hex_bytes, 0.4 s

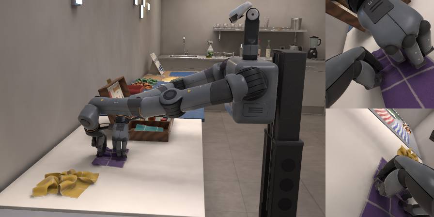R -167 549 1564, -1 100 -1, -8 -1 -100, 0, tips 17 42 120, 25 59 123, 6 57 122, -14 43 57. L -265 549 1571, 1 100 1, -8 1 -100, 0, tips 18 -41 120, 25 -58 123, 6 -57 122, -14 -43 57. Base. Camera 1415, 0 21 98, 100 -1 0

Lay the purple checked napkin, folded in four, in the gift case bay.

8077FD674800800800FFF7FF8197F97FF7EB8088007EA80480080080080E7FF66D800800800FFF80C7F78037FF8117FC800818802800800800800800800
